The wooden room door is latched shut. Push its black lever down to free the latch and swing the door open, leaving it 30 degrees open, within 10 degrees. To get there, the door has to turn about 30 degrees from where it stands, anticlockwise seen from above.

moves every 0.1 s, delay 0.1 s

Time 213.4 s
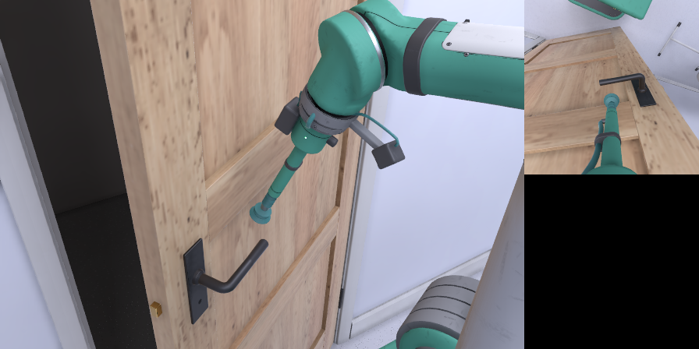C536 R498618388464591521450500414040e600549312

hold
hold
hold
hold
hold
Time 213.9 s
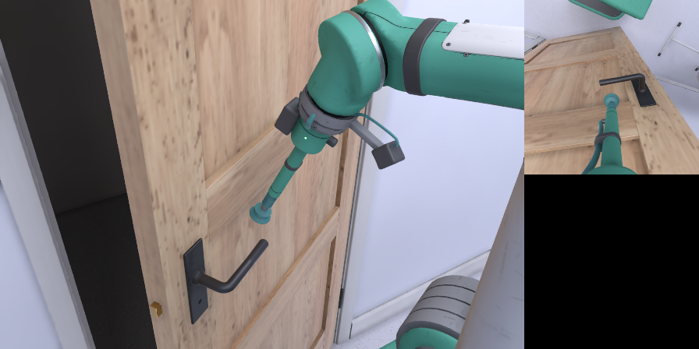C536 R497621388464591521450501414040e600548313

hold
hold
hold
hold
hold
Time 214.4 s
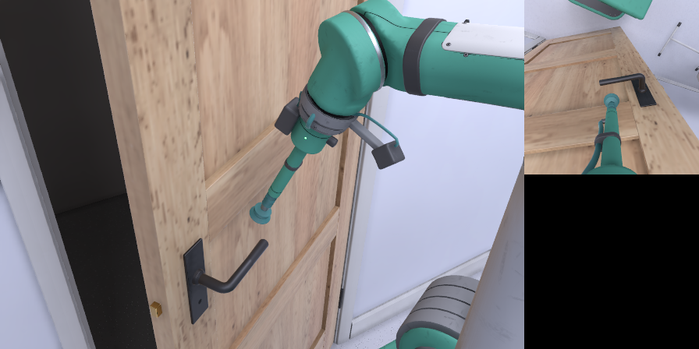C536 R497621388464591521450500414040e600548313

done
